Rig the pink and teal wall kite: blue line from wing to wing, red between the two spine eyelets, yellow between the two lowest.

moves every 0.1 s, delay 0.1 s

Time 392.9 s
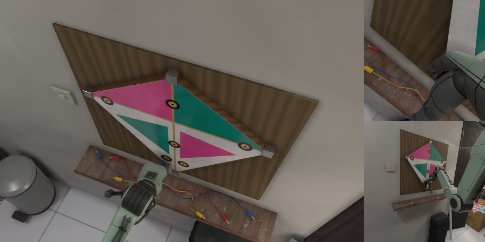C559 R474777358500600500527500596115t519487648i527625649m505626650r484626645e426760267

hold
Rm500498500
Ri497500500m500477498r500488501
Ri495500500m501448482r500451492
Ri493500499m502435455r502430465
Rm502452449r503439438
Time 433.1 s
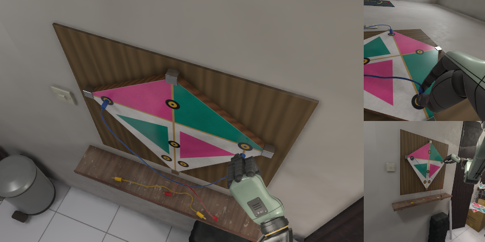C559 R540695344505535594432432529000t518543649i522570651m508553580r487550571e485728264

R503499507496500501500t503516495i502484494
R502500507m500501497r500501498
R502500506
R502500504
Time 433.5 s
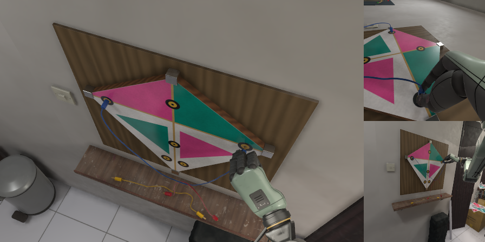C559 R541695347504539592433432532000t518543649i522569650m508554577r486551568e487726266

R501501504501499500500t503518494i503483494
R501502504t504521492i504480492
R502502504501499500500t504525491i504477491
R502501504t505527490i504474489
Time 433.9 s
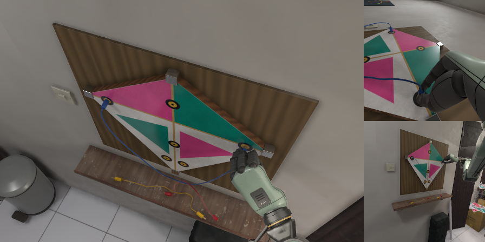C559 R541696348503538592433432530000t517543648i523569650m508554576r486552568e487725267

Rt506530488i505471486
Rt507532486i506468484
hold
Ri506469485
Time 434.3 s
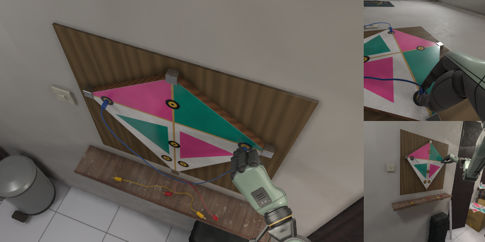C559 R541696349502538593433432529000t516543648i522568650m508554576r486552568e488724267

hold
hold
R500501502500500499500
R501501504501499499500
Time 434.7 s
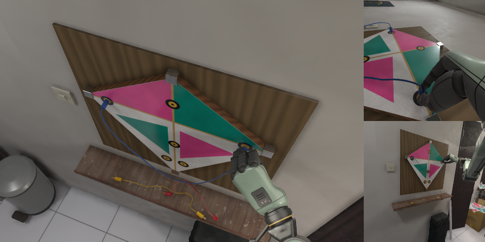C559 R541696349503538593433432529000t516544648i522568650m508554576r486552568e488724267

R502502506502498499500
R503502508502498499500
R503502509
R503503510500499500500
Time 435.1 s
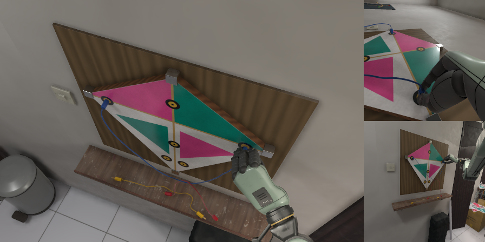C559 R542696349501535594431432526000t517544648i522568650m508554576r486552568e489723268

R503503510
R503503510t508532487
R503503511
hold
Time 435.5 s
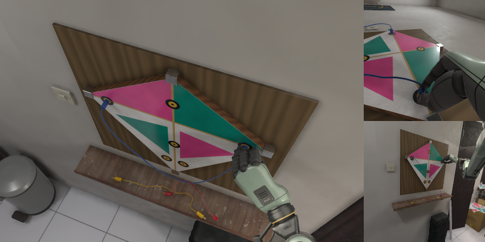C559 R542696350500535594431432525000t517544648i522569650m508554576r486552568e490721269

hold
Rt505532486
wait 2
R501502506
R500501503
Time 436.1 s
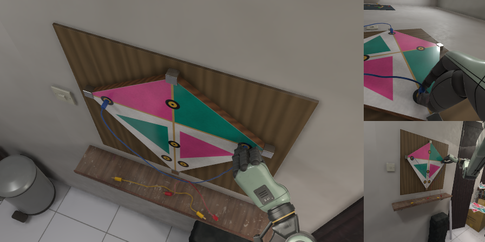C559 R542696350500535594431432525000t518544648i522569650m508554576r486552568e490721269

R500500501
R499499499
hold
hold
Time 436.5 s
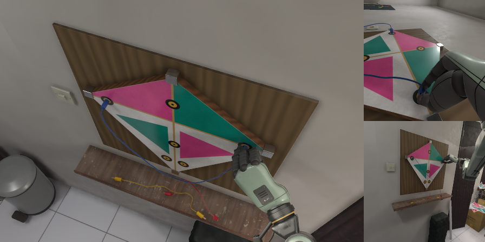C559 R542696350500536593431432526000t517544648i522568650m508554576r486552568e489722268

Rt505525491i504475490
R499499499t502509497i501491497
R500499499t500499500i501500500
Ri501500500
Ri500501500
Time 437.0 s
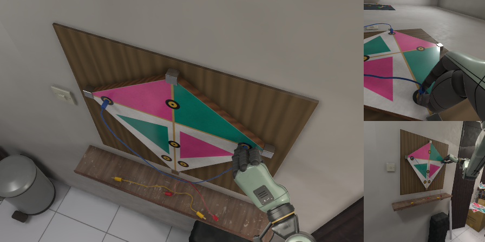C559 R542695350500535594431432526000t517542648i522570651m508554576r486552568e489722268

Rt500500499
Rt500498499i499502499
Rt501493500i499506499m500499503r500499503
Rt502492501i499508499m500499504r500499506
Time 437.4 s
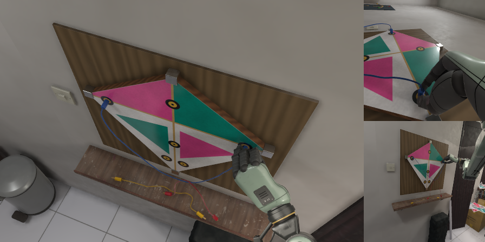C559 R542695350500535594431432525004t517540648i522572650m508554576r486552568e489722268

Rt502495501i499506500m500498509r500499506
Ri500502500m500499505r500499506
Rt501500500i500499500r500498505
Rm500500503r500498505
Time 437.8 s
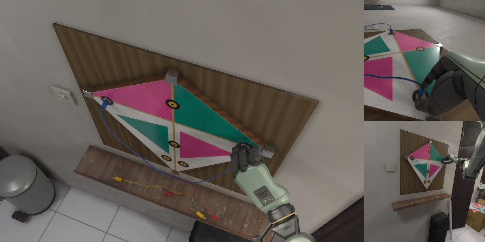C559 R542695350500535594431432525012t518534649i521579650m508552584r487550575e489722268

hold
hold
R501498498t500498500i499502500m499500503
R501495494500501500500
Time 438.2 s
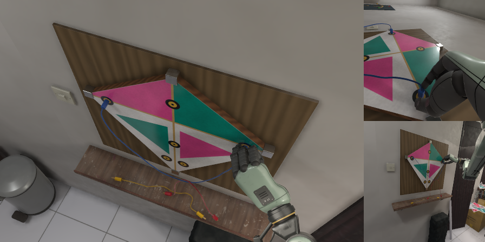C559 R542695350500535594431432525011t519534649i521578650m508552586r487548579e489722268

R501492487500502499500m500500503
R499490480500504498500
R492494474499507497500
R485500471498509496500
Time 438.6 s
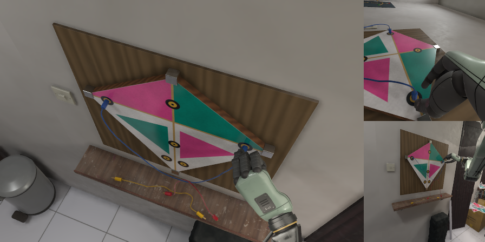C559 R542692343506536593431434529014t519532649i520580650m508552590r487548579e489723265

R479507472497510495500
R475514474496511495500
R474521476495512495500
R472528478493512495500
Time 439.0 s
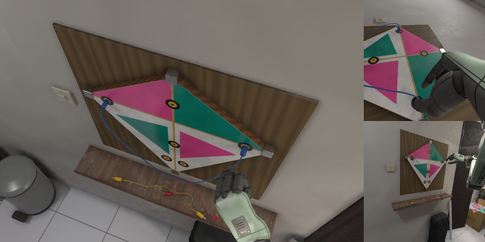C559 R533697330524540588433441545014t519532649i520580650m508552590r487548579e478737257

R470534480491512495500
R471539483490512496500
R474542487490512496500
R476544491489512496500
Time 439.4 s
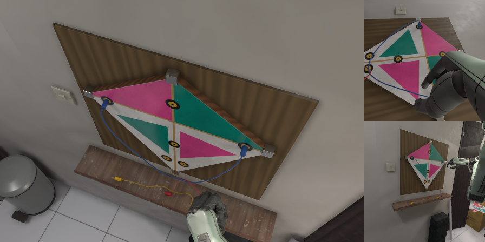C559 R522713321544549575440454565014t519532649i520580650m508552590r487548579e458752252

R479546494489512496500
R482548497489511496500
R483549499489511496500
R486550502490511496500
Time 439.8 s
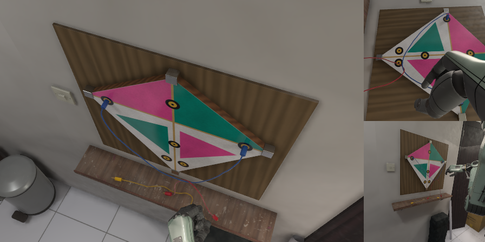C559 R513734318560557557451470582014t519532649i520580650m508552590r487548579e435761250

R489550505490511495500
R493550508491511494500
R496551511492511494500
R498552513492511493500
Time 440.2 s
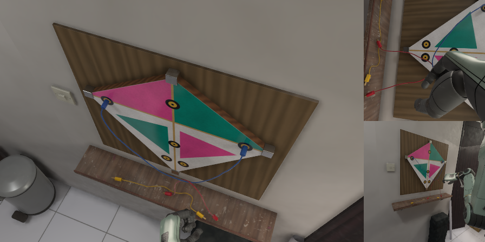C559 R510757320573558537465486593014t519532649i520580650m508552590r487548579e413764247

R501551516493511492500
R504550519494511491500
R507547520495511490500
R508539520497510491500
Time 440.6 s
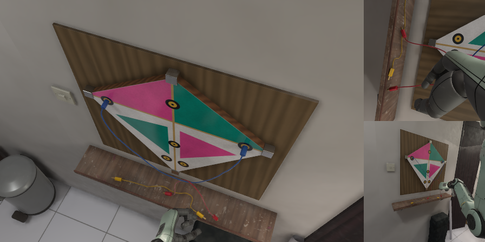C559 R512779326584551516481500598014t519532649i520580650m508552590r487548579e402764242

R507532518498508492500
R507525516498506492500
R507520514499505493500
R507517512500505494500
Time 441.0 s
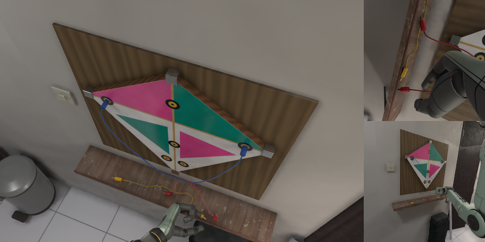C559 R515792333591540504493506600014t519532649i520580650m508552590r487548579e404764241

R506514511500505495500
R505511510499504495500
R505509508499504495500
R505509507499504495500
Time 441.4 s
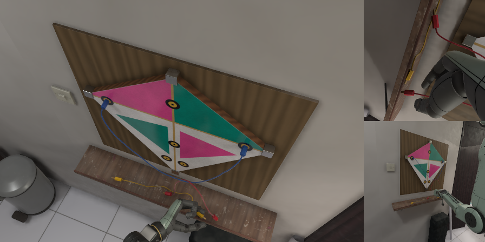C559 R518798337594533497501508600014t519532649i520580650m508552590r487548579e408764244

R506508507499504495500
R506509506498505495500
R507508506498506494500
R509507506498507494500
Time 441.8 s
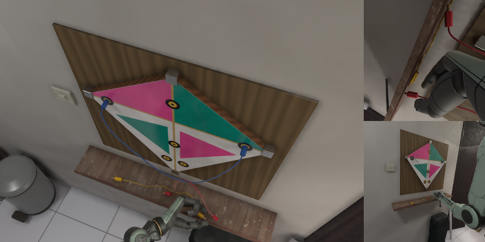C559 R521801339596525489509509599014t519532649i520580650m508552590r487548579e412764249

R512506504499506495500
R516506500
R516505497
R511503498
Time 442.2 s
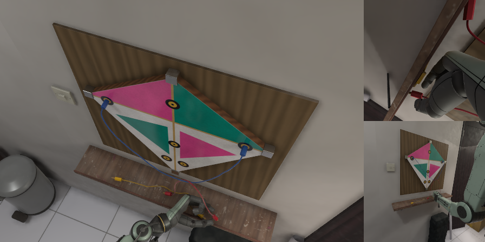C559 R527804340597519482516510598014t519532649i520580650m508552590r487548579e416763255

R505501499
hold
R500500500
hold
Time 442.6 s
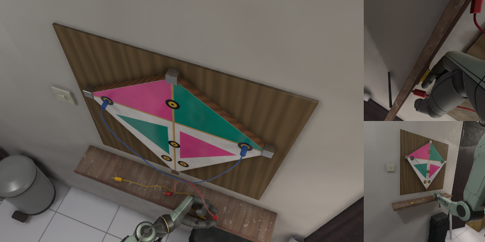C559 R529804340597519482516510598014t519532649i520580650m508552590r487548579e418763256

hold
R500500499t500504500i500498500
Rt501506500i501496500
hold
Rt500504500i500496500
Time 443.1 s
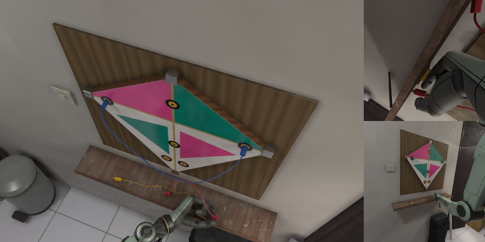C559 R529805339597519482516510598009t519536649i521577650m508552590r487548579e418763256

Rt500504500i500496500
Rt500504500i500496500
Rt500504500i501496500
Rt500504500i501496500
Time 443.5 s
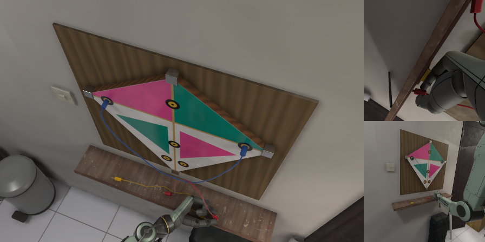C559 R529805339597519482516510598002t520541649i521573650m508552590r487548579e418763256

Rt500499500i500499500
Rt500504498i500496498m500500499r500500499
Rt501509497i501491497m500500496r500500497
Rt501513496i502489496r500500496
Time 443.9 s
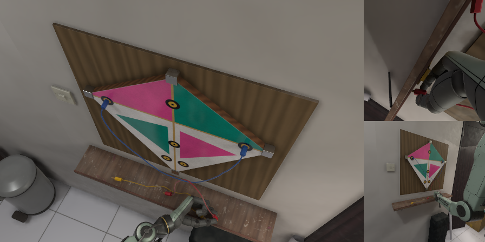C559 R529805339597519482516510598001t520542648i521571650m508552589r487548579e418763256

Rm500500496
Rm500500496r500500497
Rm500500496r500500497
Rm500500496r500500497
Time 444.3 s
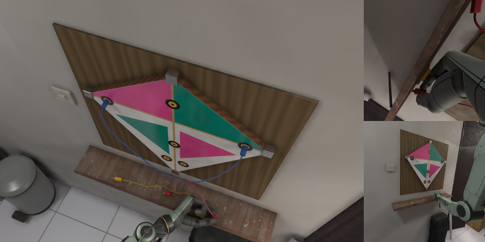C559 R529805339597519482516510598000t520543648i522571649m508552584r487548575e418763256

Rm500500496r500501497
Rm500500496r500501497
hold
R500499499t502513496i502487496m500501497r500501497
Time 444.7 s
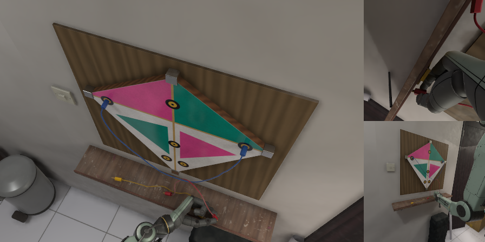C559 R529805339597519482516510598000t520543648i522571649m509552579r487549571e418763256

R499497499t503520492i503480492
R497493498t503521492i504479492m500501498r500501498
R492486496501501500500t503521492r500502499
R485481493502501500500i504478491
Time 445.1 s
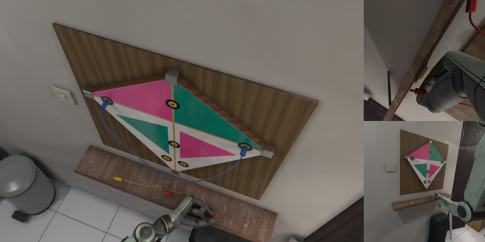C559 R528802338596519482516510598000t520545648i523571650m509553576r487550568e417763255

R472483491505502500500
R460486490509504500500
R453487494512505500500
R450486499514505501500
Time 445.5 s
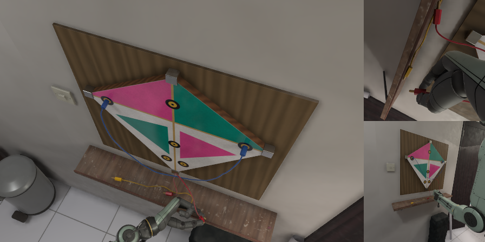C559 R514795335596522480520500598000t520545648i524571650m509554576r487552568e410764246

R450483505515505501500
R452481510515504500500
R453478513516504500500
R454476515516505501500
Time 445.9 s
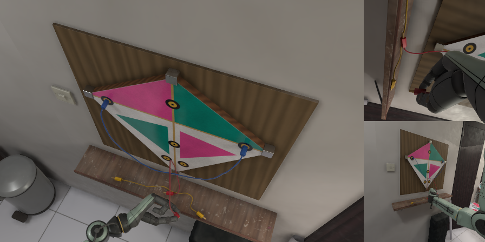C559 R492788338594528480526478594000t520545648i524571650m509554576r487552568e407764238

R455475516516504501500
R457472517517504501500
R462468515518504500500t504520492
R468464514518504501500
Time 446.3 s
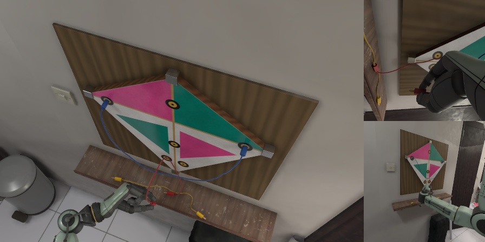C559 R472776345592535483532455584000t520545648i524571650m509554576r487552568e409764240

R474459511518503501500
R480455509519503501500
R488453506519503501500
R494450504518503501500
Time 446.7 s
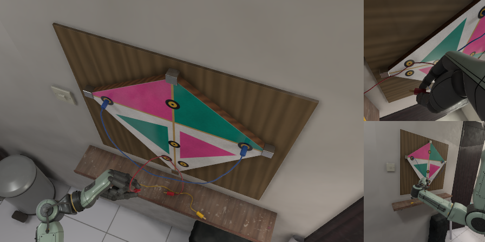C559 R462758349591540490536435566000t520545647i524571650m509554576r487552568e410764246

R500448502518502500500
R505447500518502500500
R509447498517502500500t502520492
R512448497516501500500
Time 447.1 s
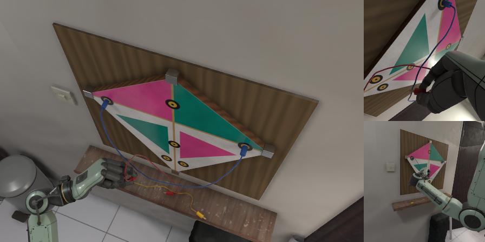C559 R462735350590543498539420545000t520545647i524571650m509554576r487552568e409764252

R513448497516501500500
R514448498517501500500
R515449500517501501500
R516450501517501501500
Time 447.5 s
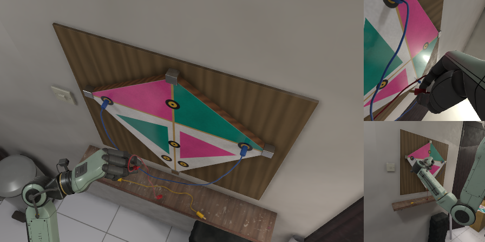C559 R468712349590544508541412523000t519545647i524571650m509554576r487552568e409763261

R518450502516501500500
R520451504516501500500
R522453508517501501500
R524456511516500501500
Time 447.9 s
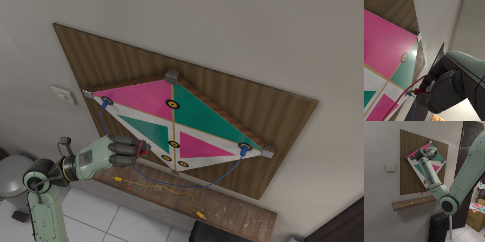C559 R477690351589542518543410499000t519545647i524571650m509554576r487552568e411759278

R524464515514500501500
R521472517512500501500
R516482517509500500500
R511491516506500500500
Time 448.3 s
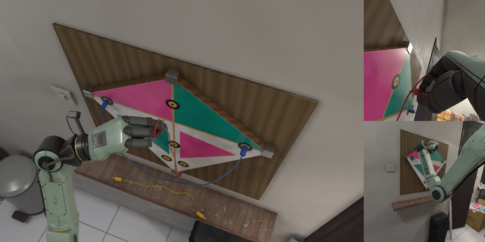C559 R487675358588540526545413481000t519545647i524571650m509554576r487552568e416751295

R507496512
R503499507
hold
R500500500
